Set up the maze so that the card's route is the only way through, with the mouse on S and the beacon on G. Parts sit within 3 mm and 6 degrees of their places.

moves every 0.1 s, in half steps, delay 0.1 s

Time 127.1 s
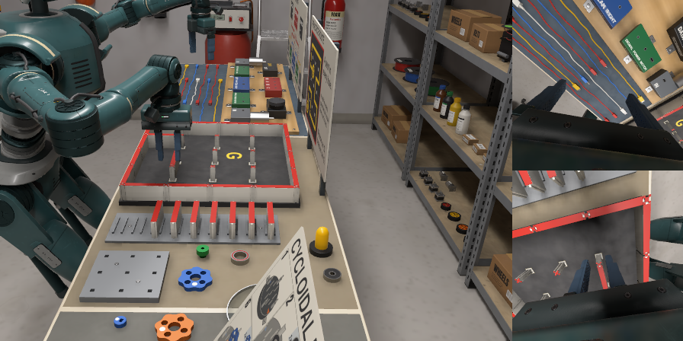C527 R453625515501600500400501497029e421578446 L457601679501600500559499420110e390571700

R500502402
R500502404
R502500403
R502500403
R500504408
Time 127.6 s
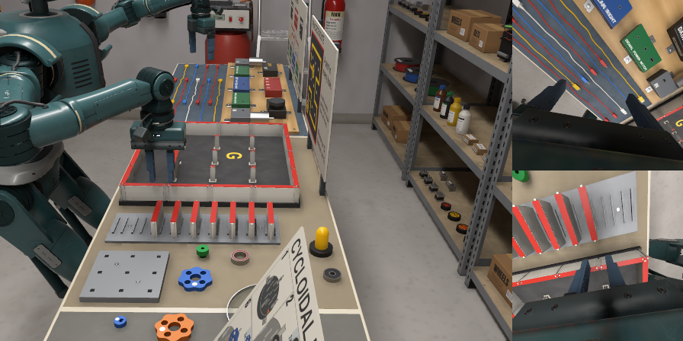C527 R454626488500600500400500497029e399577436 L457601679501600500559499420110e390571701

R500508421
R501516446
R501522468
R501520485
R499514496
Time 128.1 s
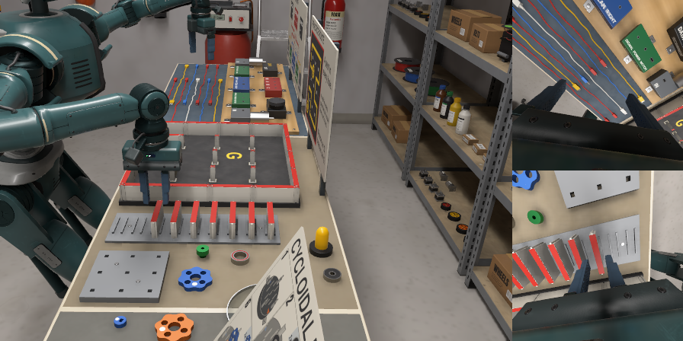C527 R454630474500600500400500497029e390576433 L457601679501600500559499420110e390571701

R500508500
hold
hold
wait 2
R500510500
R500522500
